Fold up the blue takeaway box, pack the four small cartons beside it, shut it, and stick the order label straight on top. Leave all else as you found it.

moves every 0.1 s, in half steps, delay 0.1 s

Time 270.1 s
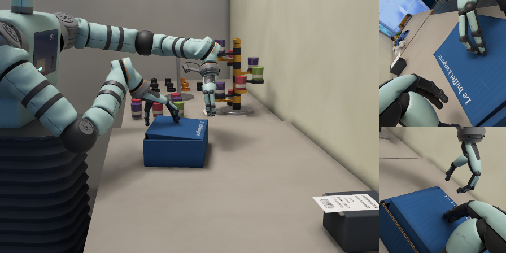C514 R475584628501598520599496516081t513498605i518589604m503593604e428574551 L514578645507600506496494600036t513485605i518436605m503437605e457529712

R499504498501500517500m500495502 L445478580487488506500
R499502498502500514500m500495501 L436486577487488506500
R499502498501500510500m500495501 L436492570488490505500
R496504498501500507500t500501500 L447496552491494505500
Rm500494502 L465498532494496505500
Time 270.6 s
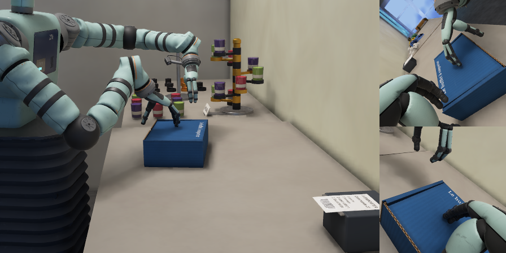C514 R475585628489597521598507516081t512489603i518589604m504591605e430572552 L500574664503600496486505599036t513485605i518436605m503437605e439526736

Rm500493502 L483500514
Rm500492502
Rm499492502 L499498498500500500500
Rm499492502
Rm499491502
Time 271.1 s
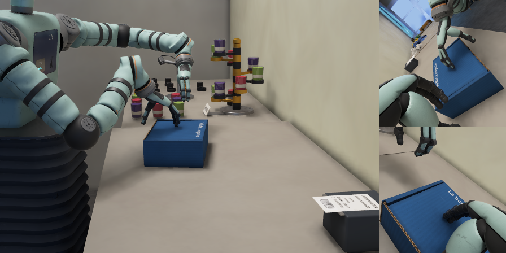C514 R475585628488597522598508516081t512490603i518589604m504592605e430572552 L494574670501600492483508598036t513485605i518436605m503437605e434525740

hold
Rm499491502
hold
Rm499490502
hold
hold
Rm498489502
hold
Rm498489503
Rm498488503
hold
hold
Rm499488502
Rm499487502
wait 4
Rm499488501
hold
Rm499489501
Rm499491501
hold
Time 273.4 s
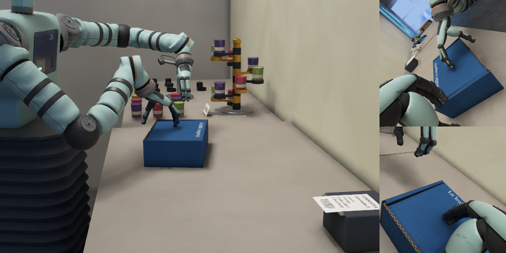C514 R475585628489597522598508516081t512490603i518589604m503587605e430572552 L494574670502600492483508598036t513485605i518436605m503437605e434525740

hold
Rm499493501
Rm499494502
Rm499495502
hold
R497506500m499496501
Rm499497501
hold
Rm499498501
Rm499499501
Rm499500501
hold
Rm499501501
hold
Rm499502501
hold
Rm499503501
hold
Rm499504500
hold
Rm500505500
hold
Rm500506500
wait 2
Rm499507499
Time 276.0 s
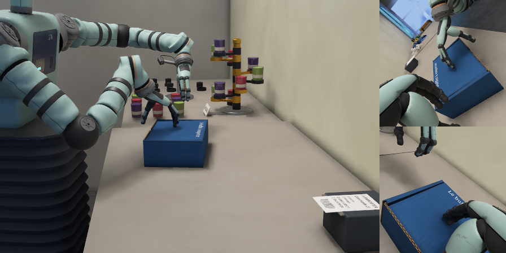C514 R475585628489597522598508516081t512490603i518589604m503588606e430572552 L494574670502600492483508598036t513485605i518436605m503437605e434525740

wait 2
Rm500507499
Rm500507499
Rm500508499
hold
R500504500t500510502i500491502m500499500
R500494500t500515502i500485502m500491500
R499484496500500500500t500517501i500484501m500488500
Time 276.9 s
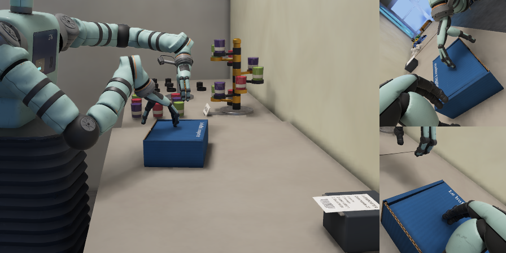C514 R475585628488597521598509516081t512494604i518585605m503589605e430572553 L494574670502600492483508598036t513485605i518436605m503437605e434525740

R499468483498500491500t500512500i500488500m500488500
R498460463497500481500t500510500i500490500m500488500
R497464440494502468500t500512500i500488500m500488500
R498472423491504461500t500508500i500488500m500488500
R499476418490506457500i500495500m500488500
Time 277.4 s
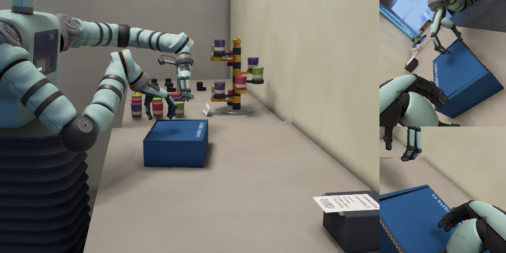C514 R476578621502598519599495515046t512511605i518567606m503572605e429572546 L494574671502600492483508598036t513485605i518436605m503437605e433525740

R500478416491506455500t500504500i500495500m500490500
R502480418491504455500m500495500e464484410
R501482426489504459500t500503500m500496500e466478416
R499486446493504470500t500501500i500498500m500499500e471482441
R499492467496502483500t501508498i500494498m500496499
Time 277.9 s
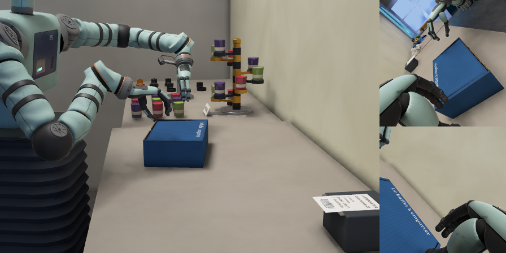C514 R478572598542590510589457513028t512518605i518558606m503559605e420570524 L494574670501600492483508598036t513485605i518436605m503437605e433525740

R498496486498500491500t500502500i500499500m500499500
Ri500501500
hold
Rm500501500
hold
hold
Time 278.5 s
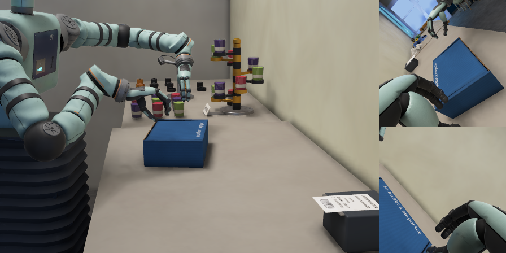C514 R478571594550586508585450513025t513521605i518558605m503558605e417568519 L494574670501600492483508598036t513485605i518436605m503437605e434525740

R497498497 L497496500
hold
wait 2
B501495502
B505485508
B510472516
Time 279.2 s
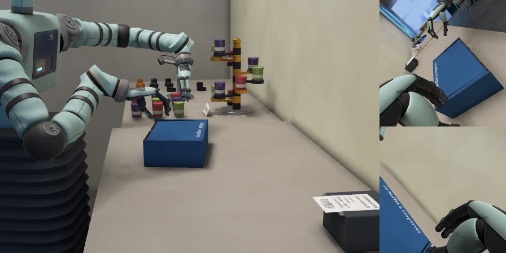C514 R478571594550586508585450513025t513520605i518558605m503558605e417568518 L494574671502600492483508598036t513485605i518436605m503437605e433525740

B515460522
R503500487 B518451527
B520445530
B521444531
B520446530
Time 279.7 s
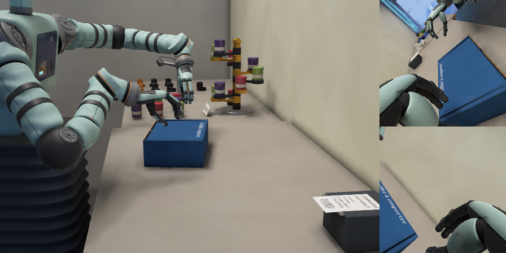C514 R487571580549586512584450521025t513520605i518558605m503558605e432568499 L496574657502600492475508596036t513485605i518436605m503437605e430525722

B518452527
B515460522
B510471516
B505484509
hold
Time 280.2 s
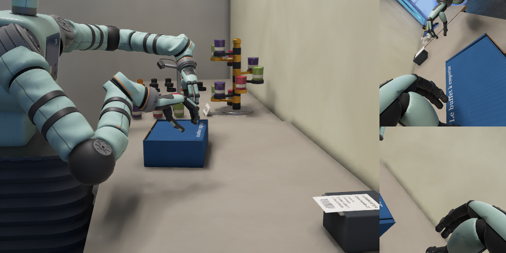C514 R498572566547586517582450528025t513520605i518558605m503558605e450568482 L499574644503600493466508594036t513485605i518436605m503437605e427525703

hold
hold
hold
hold
hold
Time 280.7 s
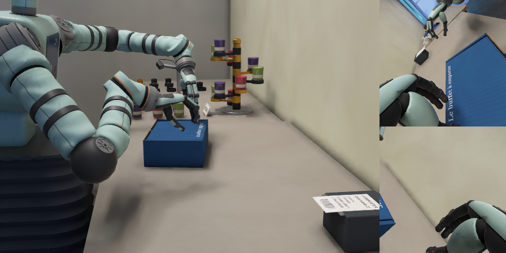C514 R497571567547586517581450529025t513520605i518558605m503558605e451568481 L499574645503600492465509593036t513485605i518436605m503437605e426525702

hold
hold
R509498482
R522500458500504497500
R536502428502506496500
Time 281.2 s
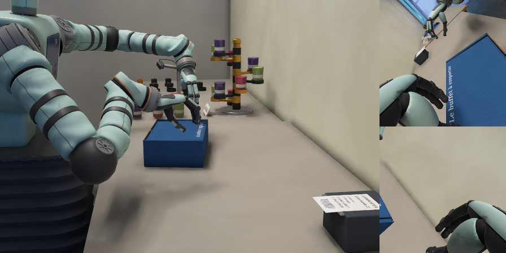C514 R499571565547586517581450529025t513520605i518558605m503558605e451567479 L499574645503600492465508593036t513485605i518436605m503437605e427525702

R549502406502508496500e475444417
R556502396500508494500e470434418
R559502393502508493500e465436427
R559504393502508493500e464442439
R559504393500510494500e466450453
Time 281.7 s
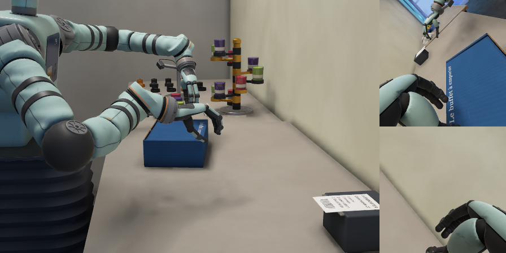C514 R511573543552584515581446524025t513520605i518558605m503558605e443553459 L499574644503600492465508593036t513485605i518436605m503437605e426525702

R559502393500510494500e470456465
R559502393500508494500e474464472
R558504394502508493500e480474480
R558504394501510492500e487482487
R558504394499510493500
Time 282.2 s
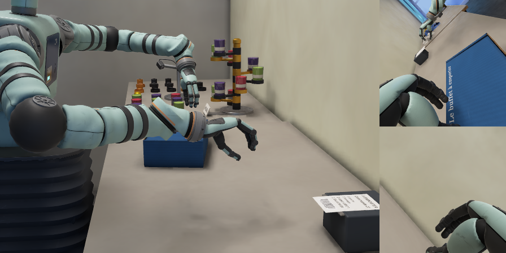C514 R530574511558581512579441516025t513520605i518558605m503558605e435541449 L499574644503600492465508593036t513485605i518436605m503437605e427525702

R557502397500510494500
R557502397500508494500
R554502403500508494500
R541502424502508496500
R527500451502506496500
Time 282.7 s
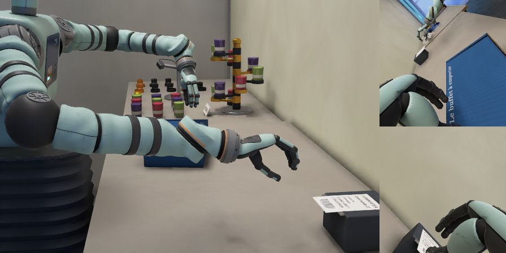C514 R547576482563578507577437510025t513520605i518558605m503558605e435540448 L499574644503600492465508593036t513485605i518436605m503437605e426525702

R512498477
hold
hold
hold
hold
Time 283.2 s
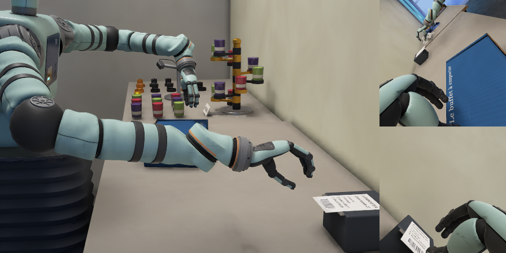C514 R550576476564577506576436507025t513520605i518558605m503558605e436542449 L499574644503600492465508593036t513485605i518436605m503437605e426525702

hold
R498496501
R498496504
hold
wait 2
R500504503501498492500
